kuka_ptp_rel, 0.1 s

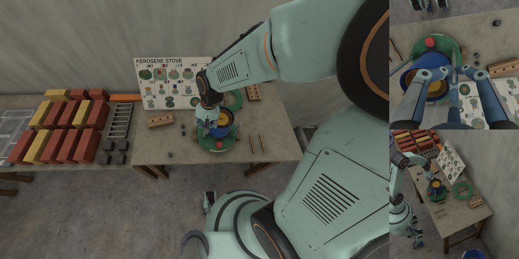R joints -25 11 124 -4 38 -27, 341 163 212, 1 1 -100, 58 82 2, 6, tips 0 -12 146, 9 5 147, -9 5 146. Torso joints 294. Base. Head 0 62. Camera 35 210 747, 46 0 -89, 0 -100 0

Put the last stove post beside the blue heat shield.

PTP_REL {A1 0.03, A2 0.48, A3 0.08, A4 -0.05, A5 -0.55, A6 0.03}
GRIP(0.0)
SET_thumb({thumb_x 0.0, thumb_y -5.6, thumb_z 3.3})
SET_index({index_x 7.1, index_y 4.8, index_z 5.5})
SET_middle({middle_x -7.0, middle_y 4.4, middle_z 5.4})
